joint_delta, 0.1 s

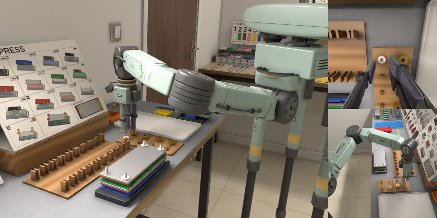R joints -9 103 82 105 76 94 -37, 562 -342 909, 0 0 -100, -88 -48 0, 29. Torso joints 618. Base. Camera 1034 572 1306, -54 -78 -31, -83 56 3

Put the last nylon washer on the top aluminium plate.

R499498501500503498500500 B500500500
